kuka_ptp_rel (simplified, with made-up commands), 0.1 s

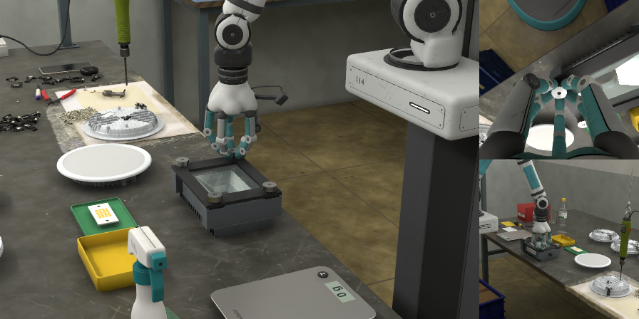R joints 28 22 134 1 23 -29, 391 -170 89, 1 0 -100, 100 2 1, 20, tips 0 -18 145, 18 -5 146, 10 15 146, -10 15 146, -17 -5 146. Torso joints 677. Camera 1080 1187 716, -42 -82 -39, -89 46 0

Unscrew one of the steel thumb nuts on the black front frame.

PTP_REL {A1 0.09, A2 -0.11, A3 0.07, A4 0.29, A5 -0.12, A6 -11.47}
GRIP(5.4)
